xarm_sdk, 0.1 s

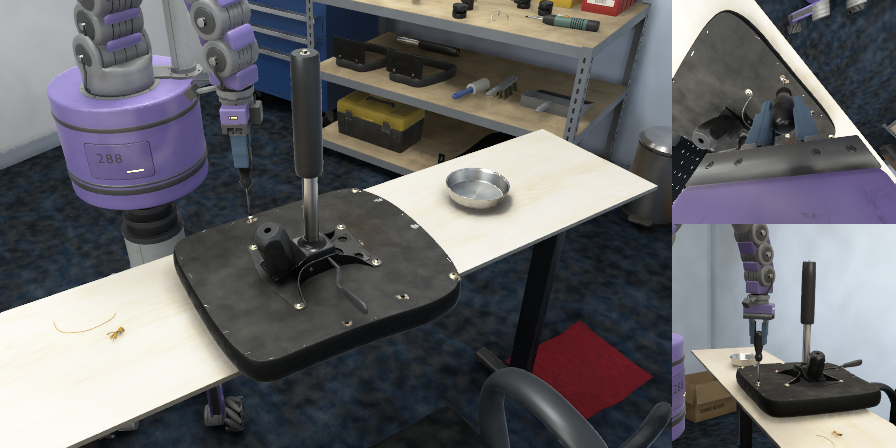R 334 298 216, 0 1 -100, -100 9 0, 29. Base. Camera 1474 411 826, -82 5 -57, 7 100 -1
arm.set_servo_cartesian([333.9, 298.0, 215.6, 179.9, 0.5, -95.4])
arm.set_gripper_position(258)
base.move(0.0, 0.0, 0.0)

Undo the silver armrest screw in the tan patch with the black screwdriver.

arm.set_servo_cartesian([335.9, 298.1, 215.1, 179.7, 0.0, -65.9])
arm.set_gripper_position(0)
